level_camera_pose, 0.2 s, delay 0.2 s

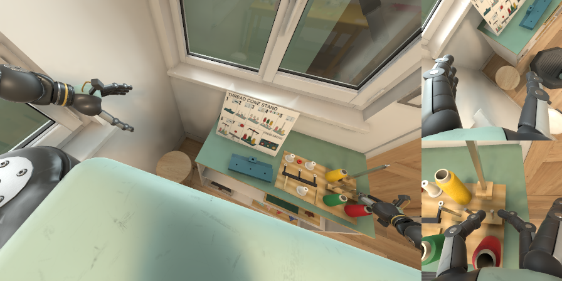R 763 731 115, 23 69 68, 94 1 -33, 21, tips 0 -20 145, 23 103 129, 0 18 146, -23 103 129. L -301 374 354, 52 75 41, 20 36 -91, 126, tips 0 76 145, 23 -74 147, 0 -74 147, -23 -74 147. Base. Camera 838, 0 86 51, 100 0 0
R691683279523569568594501467021t500500500i500500500m500500500r500500500 L425594339552575541520536409126t500500500i500500500m500500500r500500500 B500500500

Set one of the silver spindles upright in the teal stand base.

R691684280524569568594500467021t500500499 L425594338552575541520536409126
